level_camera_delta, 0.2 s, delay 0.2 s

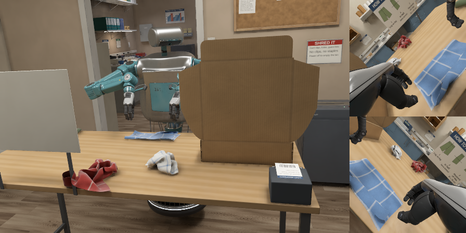R -274 429 1595, 0 100 0, -15 0 -99, 29, tips 15 25 125, 21 69 125, 4 69 126. L -23 428 1525, 0 100 0, 41 0 91, 30, tips 15 -24 125, 21 -70 126, 4 -69 125. Base. Camera 536, -2 27 96, 100 7 0

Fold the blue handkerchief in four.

R471457463500486500501t500500500i500499500m500500500 L499458457500504500501t500500500i500500500m500500500 B500500500
